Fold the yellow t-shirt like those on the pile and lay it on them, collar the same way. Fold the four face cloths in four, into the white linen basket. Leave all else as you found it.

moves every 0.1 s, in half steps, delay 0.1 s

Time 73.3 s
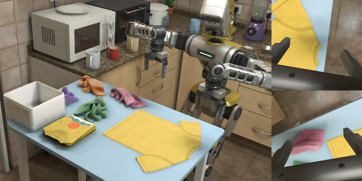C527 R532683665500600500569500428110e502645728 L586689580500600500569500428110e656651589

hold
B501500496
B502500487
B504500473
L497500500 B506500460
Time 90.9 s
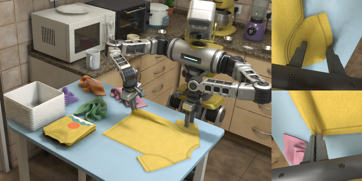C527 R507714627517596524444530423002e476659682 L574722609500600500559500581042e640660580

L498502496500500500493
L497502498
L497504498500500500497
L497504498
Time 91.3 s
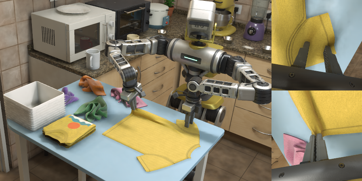C527 R507714627517596524444530423002e476659682 L573723608500600500559500581029e640660580

L498502496500500500497
L497504495
L497504495500500500496
L498504496
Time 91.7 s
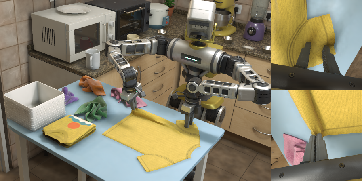C527 R507714627517596524444530423002e476659682 L573723607500600500559500581022e639660580

L498506496500500500496
L497506495
L497506495500500500496
hold
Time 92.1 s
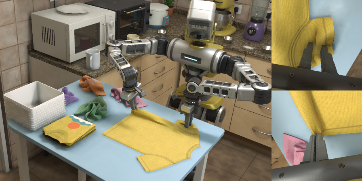C527 R507714627517596524444530423002e476659682 L572723606500600500559500581018e639660580

L498506496500500500496
L497506495
L497506495500500500497
hold
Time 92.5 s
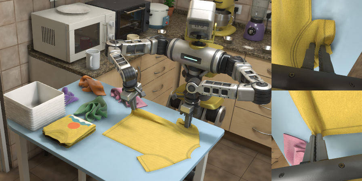C527 R507714627517596524444530423002e476659682 L572723605500600500559500581005e639660580

L498506496500500500497
hold
L500506497500500500505
hold
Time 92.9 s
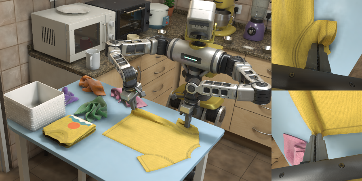C527 R507714627517596524444530423002e476659682 L571723605500600500559500581002e639660580

L500506500500500500495
hold
hold
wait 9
R500498500 L501496498502500497500
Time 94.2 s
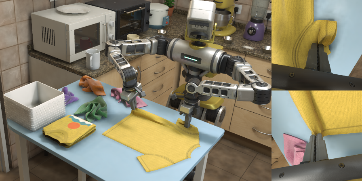C527 R507714627517596524444530423002e476659682 L571723605500600500559500581002e639660580

L500484497505498497500
R500496500 L497470495507498495500
R500496500497498500500 L495460491508500493500
R500496500 L490456487509500492500
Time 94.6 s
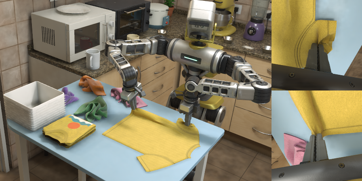C527 R507713627517596524444529423002e476659682 L571719604503600504558496581002e638659580

R500498500500500500500 L487458482509500492500
R498500499 L483462476509500495500
R500500497504500498500 L483468473509500495500
R498500496 L481472469508500493500
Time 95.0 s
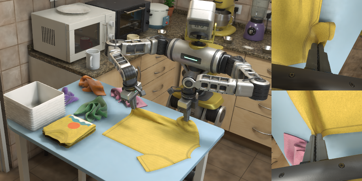C527 R507713627517596524444529422002e476658683 L568710600507599511558487581002e635656580

R498500496502500497500 L476474466508500493500
R497500495502500497500 L475482464508500493500
R495498493505500497500 L475488464508500493500
R493500492505500497500 L476496463509500495500
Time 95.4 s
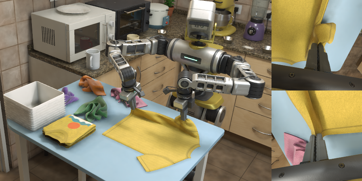C527 R506713626519595526445532423002e477659681 L563705593512598516557480580002e629654580

R493500489507500495500 L474500462509500495500
R490500487508500493500 L473502460508500493500
R490502484509500495500 L472504462508500493500
R488504483511500493500 L473510463508500493500
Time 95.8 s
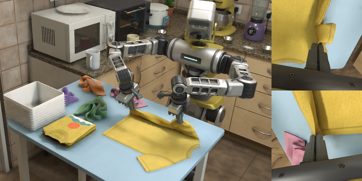C527 R504713623523592531446538425002e479660678 L557705584517596523556472578002e621655581

R488506483511500493500 L476516466508500493500
R488510486512500492500 L478524467508500493500
R490512487512500492500 L479528468508500493500
R490516487512500492500 L480534471508500493500
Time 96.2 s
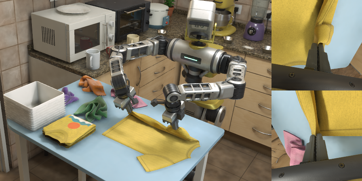C527 R502714620528588539448548429002e483662671 L552709577521593529554464576002e611658583

R490518487512500492500 L484536475509500495500
R493520489512500492500 L489540481509500495500
R496520492512500492500 L493542487508500493500
R497518498511498493500 L493536492507500495500
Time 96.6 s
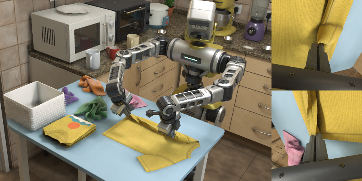C527 R500718617534582546452557433002e490665664 L549717572525590536552456573002e600662587

R498512499508498496500e530504478 L495524496505500497500
R500506500504500498500e517494485 L501512498502500497500
Re505494497 L500504500
L500502500
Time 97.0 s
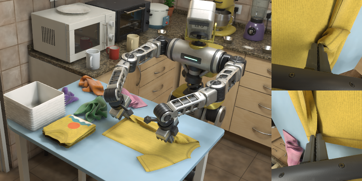C527 R500720617536579550454561436002e497667659 L549721571528588538551453572002e593666591

hold
hold
hold
R502500504 L502498501
R503498505 L503498502
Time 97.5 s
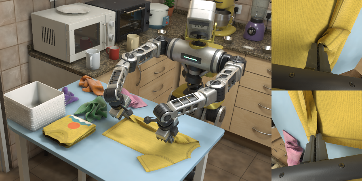C527 R500720617536579550454561436002e497667659 L549721572528588538551453572002e593666591

R505498507 L503498505
R505500507 L503498505
R507500508 L503498505
R505500507 L502498504
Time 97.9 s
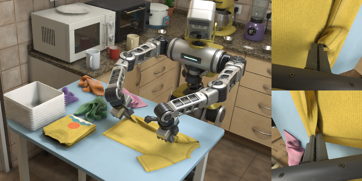C527 R501720618536579550454561436002e494666661 L549721572528588538551453572002e595666590

hold
R502500501
hold
hold
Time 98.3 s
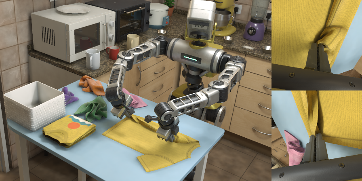C527 R502720619536579550454561436002e492666662 L549721573528588538551453572002e596666589

R497490498500500500517 L498492499500500500517
R494480495500500500522 L497482495500500500522
R492472488 L493470489
R488468483500500500504 L490462484500500500504
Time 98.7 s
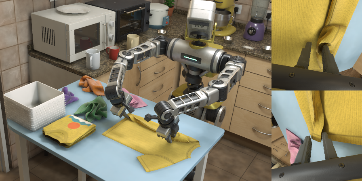C527 R501717618536579550454561436024e493665662 L549718572528588538551453572024e595665589

R487464482493500505500 L488460483496500502500
R485462483487500510500e496448505 L490460484491500505500
R487464487479500514500 L493460487487502510500
R486464489476500517507 L497460488484502513507
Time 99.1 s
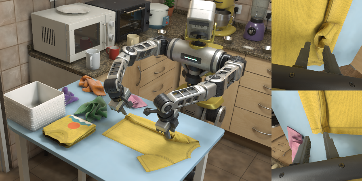C527 R498710615532584545451555432028e496658660 L547710569525590534552457574028e591661592

R485464493475500518500 L500462487483500512500
R484462495474500520500 L501462486483500512500
R484462497472500519500 L504462485484500513500
R486462499473500517505 L507464488484500513505
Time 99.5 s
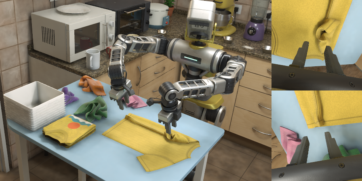C527 R495702613519594528445534424035e488646669 L547702566517596523556472578035e600654587

R490470500479500514500 L507472491487500510500
R492478501487500510500 L505482494492500507500
R494490501493500505500 L502492497495500503500
hold
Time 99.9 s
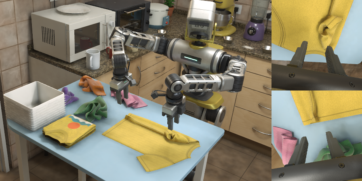C527 R493697613511598515443518420040e484639677 L548696564511598515558482580040e608650585

L500500500500500500500
hold
L500502503500500500493
L505504517498500503500e522492495
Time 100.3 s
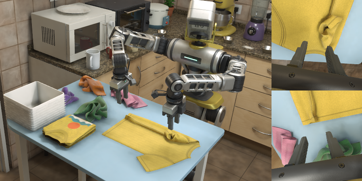C527 R492696613510599514443517420040e483639678 L548696564510599514558483580036e608650584

L511508532493500505488
L517514547489500507500
L521522557487500510489
L522530556486500512500
